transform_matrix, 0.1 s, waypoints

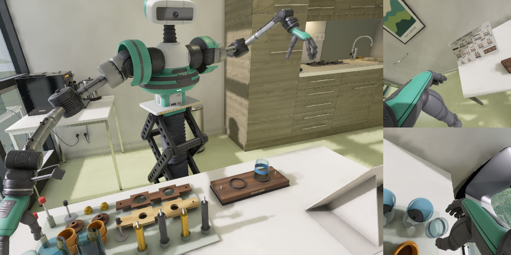R 387 -715 851, 0 0 -100, 71 -71 0, 68, tips 16 5 124, 21 88 125, 4 88 126, -12 88 122, -27 87 110. L 411 489 1205, 0 0 -100, -100 1 0, 96, tips 15 12 123, 21 -106 124, 4 -106 125, -13 -107 122, -28 -104 102. Base. Camera 952 -597 1309, -74 55 -38, 62 79 -5
right matrix: 0.706 0.709 -0.003 0.387 0.709 -0.706 0.004 -0.715 0.001 -0.004 -1.000 0.851; gripper: 0.068; thumb: 0.016 0.005 0.124; index: 0.021 0.088 0.125; middle: 0.004 0.088 0.126; ring: -0.012 0.088 0.122; little: -0.027 0.087 0.110
left matrix: -0.008 -1.000 -0.005 0.411 -1.000 0.008 0.000 0.489 0.000 0.005 -1.000 1.205; gripper: 0.096; thumb: 0.015 0.012 0.123; index: 0.021 -0.106 0.124; middle: 0.004 -0.106 0.125; ring: -0.013 -0.107 0.122; little: -0.028 -0.104 0.102
base: 0.000 0.000 0.000

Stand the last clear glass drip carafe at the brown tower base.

right matrix: 0.705 0.709 -0.002 0.387 0.709 -0.705 0.003 -0.714 0.000 -0.004 -1.000 0.851; gripper: 0.069; middle: 0.004 0.089 0.126; ring: -0.012 0.089 0.122; little: -0.028 0.091 0.109
left matrix: 0.001 -1.000 -0.001 0.410 -1.000 -0.001 0.000 0.488 0.000 0.001 -1.000 1.206
